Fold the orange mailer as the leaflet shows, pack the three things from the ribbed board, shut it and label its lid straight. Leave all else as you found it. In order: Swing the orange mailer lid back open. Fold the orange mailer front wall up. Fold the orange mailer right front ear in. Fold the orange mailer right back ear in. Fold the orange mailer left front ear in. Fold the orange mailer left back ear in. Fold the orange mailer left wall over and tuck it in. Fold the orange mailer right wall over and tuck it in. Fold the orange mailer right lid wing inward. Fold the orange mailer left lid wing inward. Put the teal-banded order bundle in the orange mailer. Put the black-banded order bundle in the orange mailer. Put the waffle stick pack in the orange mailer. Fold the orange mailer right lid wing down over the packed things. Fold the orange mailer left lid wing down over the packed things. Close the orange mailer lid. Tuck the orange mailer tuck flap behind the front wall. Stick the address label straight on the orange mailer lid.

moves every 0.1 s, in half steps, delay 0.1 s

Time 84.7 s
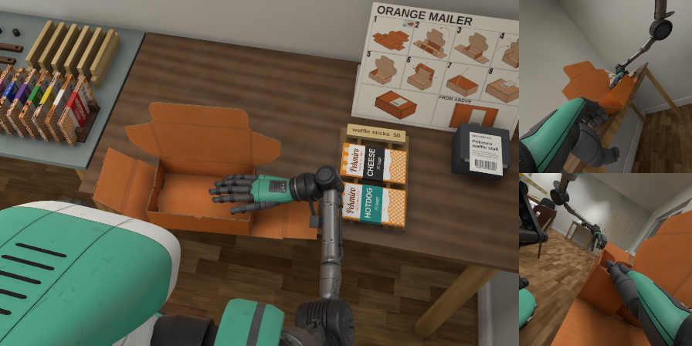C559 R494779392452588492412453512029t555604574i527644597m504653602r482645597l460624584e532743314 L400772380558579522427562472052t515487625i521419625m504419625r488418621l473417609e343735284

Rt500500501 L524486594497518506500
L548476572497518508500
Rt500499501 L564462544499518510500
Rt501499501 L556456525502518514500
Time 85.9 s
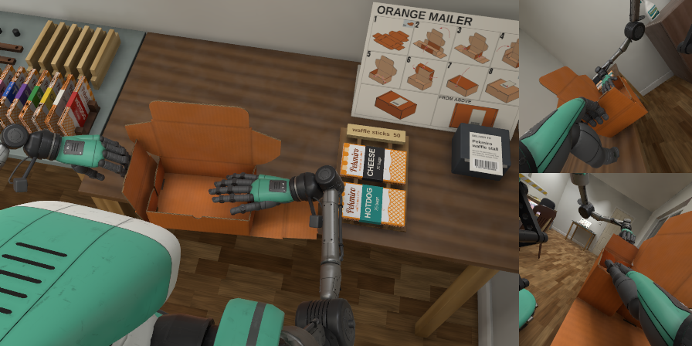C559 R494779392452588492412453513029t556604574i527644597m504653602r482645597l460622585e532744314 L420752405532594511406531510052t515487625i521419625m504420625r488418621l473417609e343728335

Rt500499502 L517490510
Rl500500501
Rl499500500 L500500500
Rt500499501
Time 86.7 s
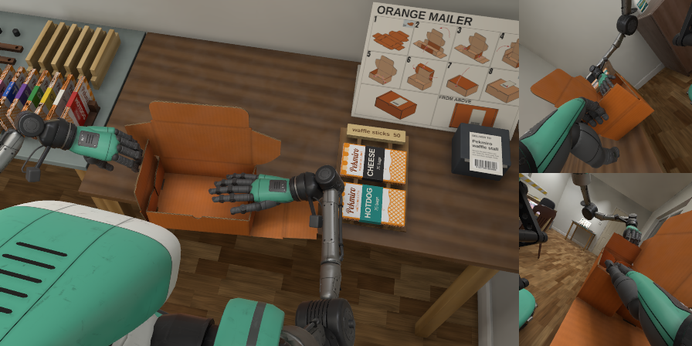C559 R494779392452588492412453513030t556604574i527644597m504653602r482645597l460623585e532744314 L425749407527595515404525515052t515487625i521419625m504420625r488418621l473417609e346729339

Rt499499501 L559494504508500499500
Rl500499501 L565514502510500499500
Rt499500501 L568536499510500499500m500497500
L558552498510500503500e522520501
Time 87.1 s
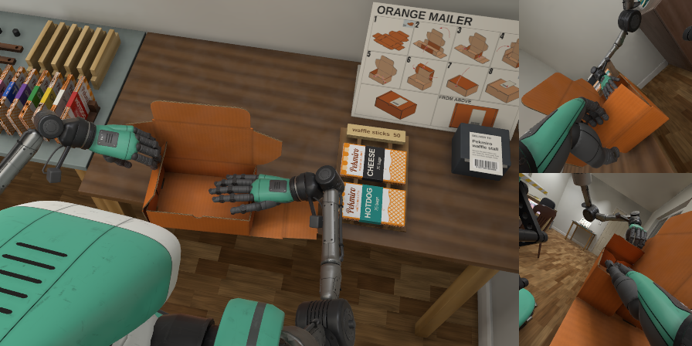C559 R494779392452588493412453512030t554604575i527644597m504653602r482645597l461623585e532744314 L437750407528594521404525516050t515487625i521424625m504419625r488418621l473417609e352732342

Rt500500501 L540560499513498508500m500501500r500501500l500501500
Rl499500499 L522560499518494516500
Rt500499501 L510556501521492521500t500499500i500499500r500502500
Rt498500501l499501498 L501552504519490526500t500498500i500501500r500503500l500502500
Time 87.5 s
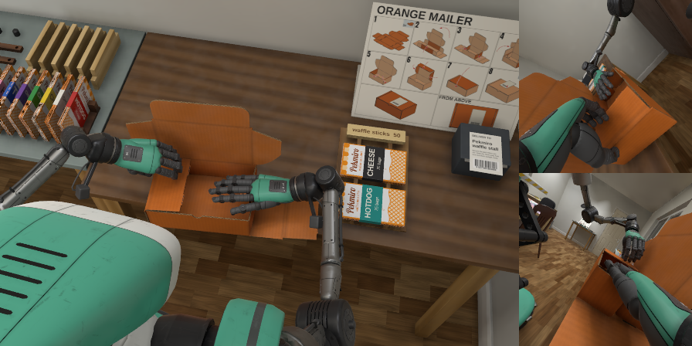C559 R494779392452588493412453512030t556604575i527644597m504653602r482645597l460622587e532744314 L445761407520593531403516516051t515487625i521420625m504420625r488419621l473418609e354735341

Rt499500501 L495548505518488526500t500491499i500506500m500502500r500506500l500506500
L493540507513490521500t500493499i500505500m500501500
Rl500501497 L493532505506496513500t500494499i500505500m500502500r500505500l500504500
Rt500499500l500502496 L491528505501498508500t500496500i500505500m500503500r500504500l500504500
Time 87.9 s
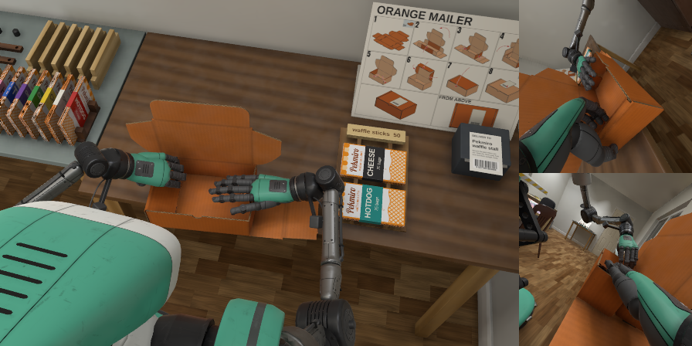C559 R494779392452588493412453512030t556604575i527644597m504653602r482645597l460622587e532744314 L443770408503591542401499510042t515479624i521424625m504421625r488425622l473423609e354736340

Rl500502495 L491524505501498504500r500504500
Rt499500501l499503494 L493520505501498504500t500497500i500504500m500503500r500503500l500504500
Rt501499501l499503493 L492514503t500496500i500504500m500503500r500503500l499503500
R500508498l499502496 L494510503500498502500t500495499i500505499m500504499r500503500l499503500
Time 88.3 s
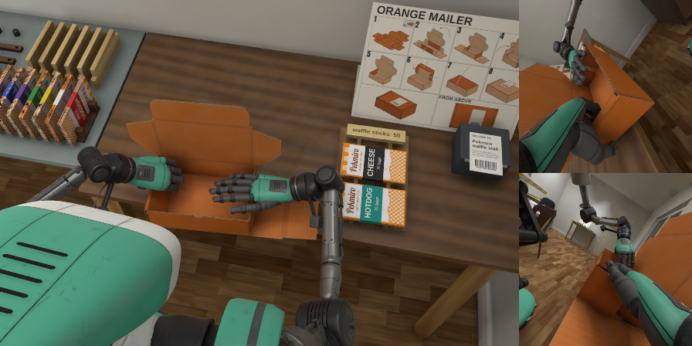C559 R494779392452588492412453513029t556604574i527644597m504653602r482645597l460624582e532744314 L441774409500590543400496509034t516476624i521427625m504425625r488429622l473427609e354736340

R500502500t498499502l500500499 L496508503501498504500t500494499i500506499m500504499r500503500l500503500
R498494500t498500502l500499502 L498506502t500494499i500506500m500504500r500503500l500503500
R498486500t501499501 L496502501t500495499i500505500m500503500
R500478500t500500501l500499502 Lt500494499i500506499m500503500r500503500l500503500
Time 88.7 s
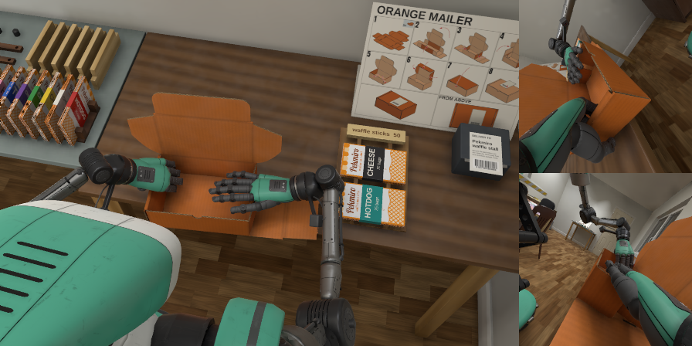C559 R494778392452588491412454513030t554604575i527644597m504653602r482645597l459625580e532744314 L441776409498590543400494508022t516469623i520433625m504430625r488433621l472431609e354736339

R500470500t501500500l500499503 Lt500493498i500506498m500504499r500503500l500503500
R500468500t500501499l501498504 L498500500500502500500t501492498i500507499r500503500l500503500
R500468502t500501499 L498500500500504500500t501491498i500507499m500503500l500502500
R500472502 L498498500500506500500t501492498i500507499m500503500r500502500l500502500
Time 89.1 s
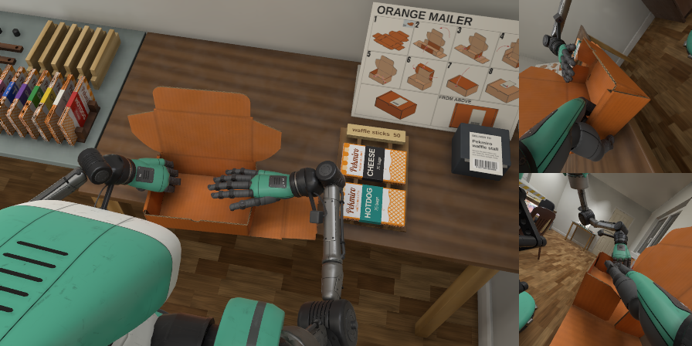C559 R494773392453588491412454513030t555604575i527644597m504653602r482645597l460623584e534743314 L440776409498590543401494509014t516464622i521437625m504434624r488437621l472434609e354736339

R500478500 L498498500500506500500t500491498i500508498m500504500r500503500l500503500
R500488500t501500500 L498500500499508496500t500491497i500509497m500504499l500503500
L496500499499510490500t500491497i500509497m500504499r500503500l500503500
L492498499496512482500t501490496i500510497m500503499l500503500
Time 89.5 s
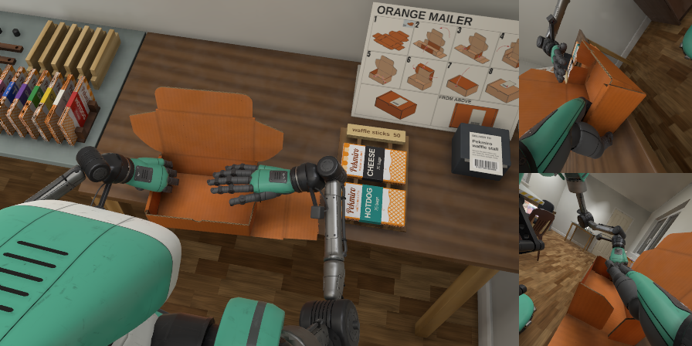C559 R494769392452588492412454513030t556604575i527644597m504653602r482645597l460623585e534743314 L440776409502590543401496514006t516460621i521439624m504438624r488439622l472438609e352735339

Rt497501500 L488496502495514476500t501489496i499511497m500503500r500503500
L490496503497510480500t501488495i499512496r500503499
Rt498501500 Lt501486495i499513496m500504499r500504498l500501500
Rt502499500 L502498500t501485494i499514495m500505498r500504498l500502499
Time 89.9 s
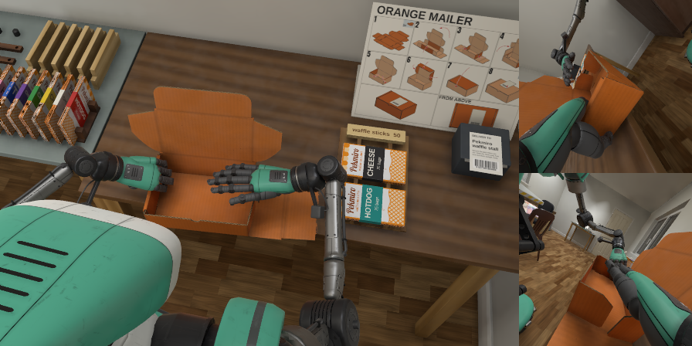C559 R494769392452588491412454513029t554605575i527644597m504653602r482645597l460623585e534743314 L438775409517590540403509522004t516459621i521440625m504440624r488441622l472440610e350734337

Rt502499500 Lt501484493l501503499
Lt501482492i500516494m500505498
Lt502481492m500505498l500501500
R498498498 Lt502480491i500517493m500506498
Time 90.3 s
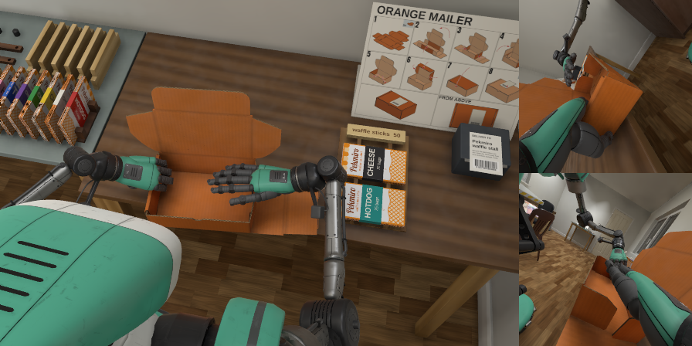C559 R494769392452588491412454513030t556604575i527644597m504653602r482645597l460623585e534743314 L439775410517590540403509522003t516459621i521440625m504441624r487442621l473441609e350734337

Lt501479491i498518493
Lt501478490i498519492m501507497
R500500498
Lt502476489i499520492r501504499l501502500
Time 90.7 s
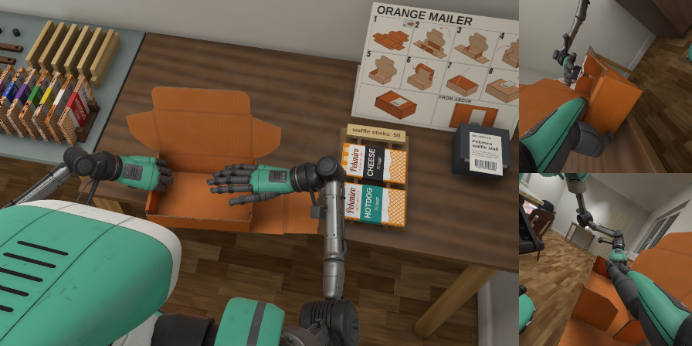C559 R494769392452588491412454513030t556604575i527644597m504653602r482645597l460623585e534743314 L439775409517590540403509521003t516459622i521440625m504441624r487442621l472441609e350734337

hold
L500500498504500499500t501477489i499519492
L500502498516500500500t500483493i500516494m500506498r500503499
L500504498524498501500t499488495i500513495m500504498r500502499
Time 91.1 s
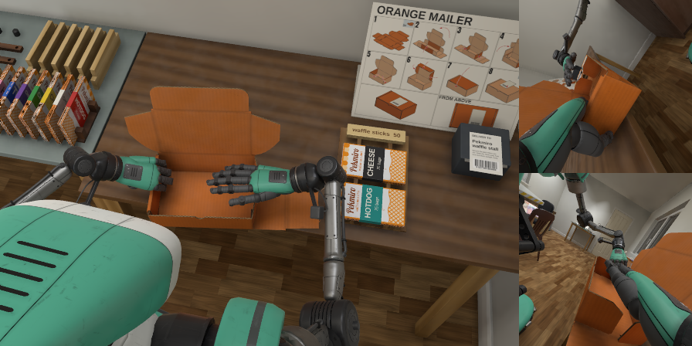C559 R494769392452588491412454513030t556604575i527644597m504653602r482645597l460623585e534743313 L439775410517589541403509522003t517458622i521440626m505441624r488442621l473442609e350735336

L500506498522498501500t498491496i499512495
L500508498516498500500t498493497i499511496m500503498
L498514500t498494498i500510497m500502499r500501500
L498522502t498495499l500501500
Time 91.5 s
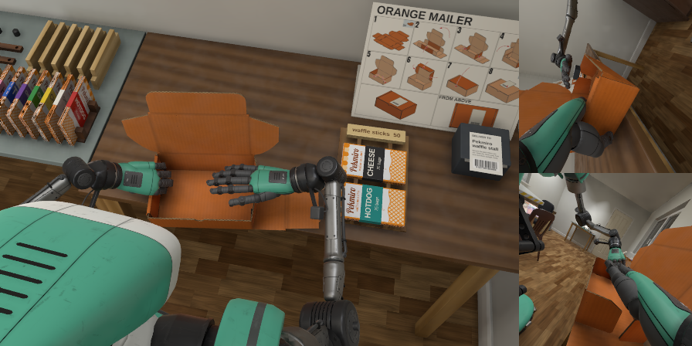C559 R494769391452588492412454513030t556604575i527644597m504653602r482645597l460623585e534743313 L439775409517583553402507521004t516460622i520440625m505441624r488443621l473443609e348735333

L498528502t498495499
L498534502t500494498i499507498m500501500
L496540503
L496542501
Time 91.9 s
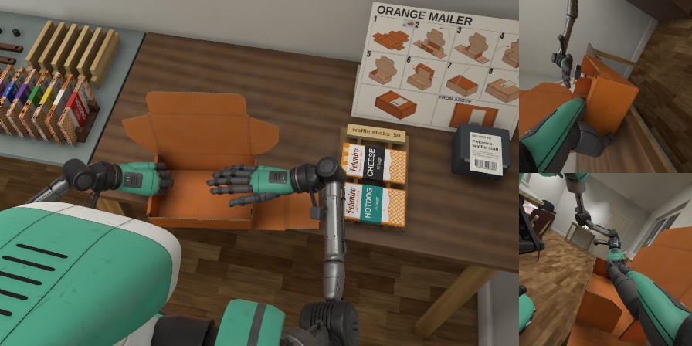C559 R494768391452588492412454513030t556604575i527644597m504653602r482645597l460623585e534743313 L439775410518583552403508521005t516461623i521441625m505441624r488443622l473443609e348735333

L496542501i500506498
Lt500494498
hold
hold
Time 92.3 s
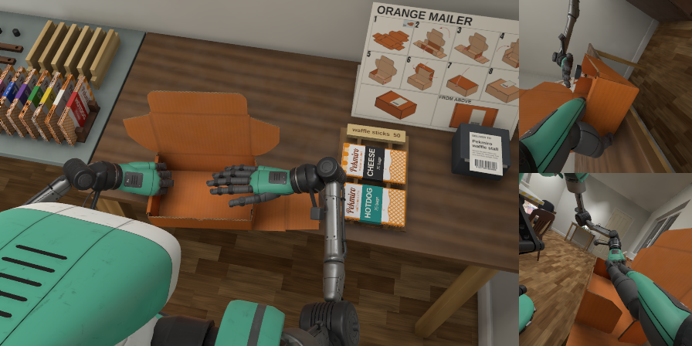C559 R494769391452588492412454513030t556604575i527644597m504653602r482645597l460623585e534743313 L439776410518584551403509521005t516462623i521442625m505441624r488443622l473443609e348735334

L494544501
L494548501
hold
hold
hold
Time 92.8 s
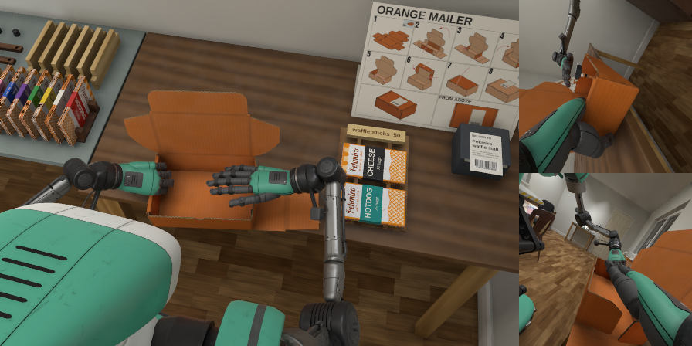C559 R494768391452588492412454513030t556604575i527644597m504653602r482645597l460623585e534743313 L439776410518584551403509520005t516462623i521442625m505441624r488443622l473443609e349735334

hold
R527496503504500497500 L494534499
R554490499507502495500 L496520501t501487495i500509497m500502499r500502499
R570488495509504493500e540486481 L496512501t502479491i500514495m500505498r500503499
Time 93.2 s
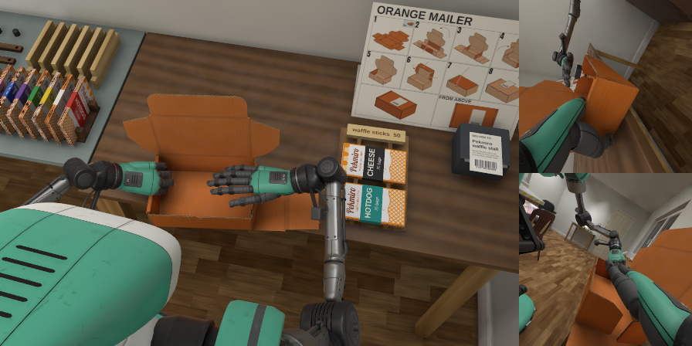C559 R498768391453588494412454512030t556604575i527644597m504653602r482645597l460623585e536742312 L439776410518584551402508521005t516461622i521441625m505441624r488443622l473443609e348735334

R569490491507504491500 L496506501t502478491
R569494487507506489500 L498506500508504503500i499515494m500505498l500502499
R568498483506510487500 L499508504506506501500i499516494r500504499
R568504479504514487500 L501508508504510501500
